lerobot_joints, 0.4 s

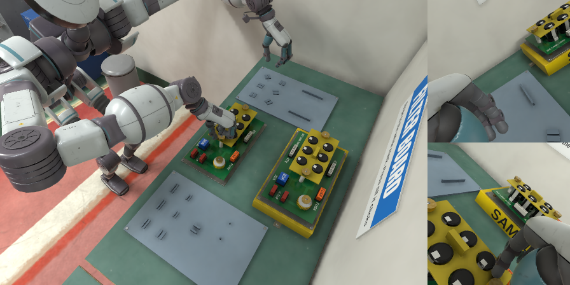R joints 144 29 -105 114 63 -62 73, 725 74 894, 3 1 -100, 93 37 3, 15, tips 16 33 153, 29 82 155, 9 56 87. L joints 148 81 -99 108 79 -67 30, 726 486 975, 1 -1 -100, -100 0 -1, 29, tips 22 -33 153, 34 -82 155, 9 -83 154. Torso joints 269. Base. Camera 1031 -477 1721, -31 50 -81, 84 54 2
{"right_j1.pos": 143.8, "right_j2.pos": 29.0, "right_j3.pos": -105.2, "right_j4.pos": 113.8, "right_j5.pos": 63.1, "right_j6.pos": -62.3, "right_j7.pos": 73.4, "right_grip.pos": 13, "right_thumb_x.pos": 16.4, "right_thumb_y.pos": 33.3, "right_thumb_z.pos": 153.3, "right_index_x.pos": 29.1, "right_index_y.pos": 81.6, "right_index_z.pos": 155.0, "right_middle_x.pos": 9.0, "right_middle_y.pos": 56.1, "right_middle_z.pos": 86.9, "left_j1.pos": 148.3, "left_j2.pos": 80.8, "left_j3.pos": -99.4, "left_j4.pos": 108.1, "left_j5.pos": 79.3, "left_j6.pos": -66.9, "left_j7.pos": 29.9, "left_grip.pos": 24, "left_thumb_x.pos": 21.8, "left_thumb_y.pos": -33.1, "left_thumb_z.pos": 152.8, "left_index_x.pos": 33.9, "left_index_y.pos": -82.2, "left_index_z.pos": 154.8, "left_middle_x.pos": 9.4, "left_middle_y.pos": -82.7, "left_middle_z.pos": 154.2, "t1.pos": 269.3, "forward.pos": 0.0, "left.pos": 0.0, "turn_left.pos": 0.0}

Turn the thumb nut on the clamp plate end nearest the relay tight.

{"right_j1.pos": 143.8, "right_j2.pos": 29.0, "right_j3.pos": -105.2, "right_j4.pos": 113.8, "right_j5.pos": 63.1, "right_j6.pos": -62.4, "right_j7.pos": 73.4, "right_grip.pos": 0, "right_thumb_x.pos": 10.3, "right_thumb_y.pos": 50.3, "right_thumb_z.pos": 152.4, "right_index_x.pos": 36.8, "right_index_y.pos": 65.0, "right_index_z.pos": 152.6, "right_middle_x.pos": 9.0, "right_middle_y.pos": 56.1, "right_middle_z.pos": 86.5, "left_j1.pos": 148.3, "left_j2.pos": 80.8, "left_j3.pos": -99.4, "left_j4.pos": 108.1, "left_j5.pos": 79.3, "left_j6.pos": -66.9, "left_j7.pos": 29.9, "left_grip.pos": 25, "left_thumb_x.pos": 21.9, "left_thumb_y.pos": -33.2, "left_thumb_z.pos": 153.2, "left_index_x.pos": 33.9, "left_index_y.pos": -82.3, "left_index_z.pos": 154.8, "left_middle_x.pos": 9.3, "left_middle_y.pos": -82.3, "left_middle_z.pos": 154.2, "t1.pos": 269.3, "forward.pos": 0.0, "left.pos": 0.1, "turn_left.pos": 0.0}
